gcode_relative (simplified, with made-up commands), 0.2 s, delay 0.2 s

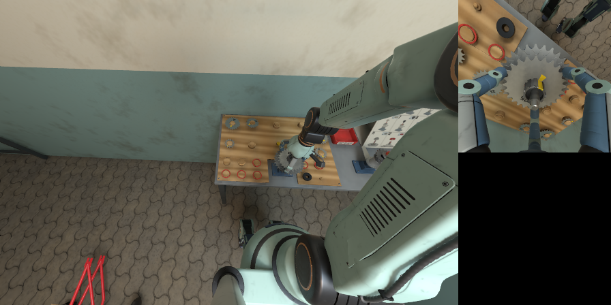R 327 -41 912, 0 0 -100, -8 100 0, 97, tips 0 -59 147, 50 29 147, -47 27 147. Base. Camera 36 212 1509, 46 2 -89, 4 -100 0

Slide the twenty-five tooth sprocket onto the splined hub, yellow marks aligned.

G91 G1 X0.0 Y0.0 Z0.0 A0.0 B0.0 C0.0 S111.9
M100 (thumb) 0.0 -4.1 0.0
M100 (index) 4.4 2.9 0.0
M100 (middle) -7.0 3.8 0.0
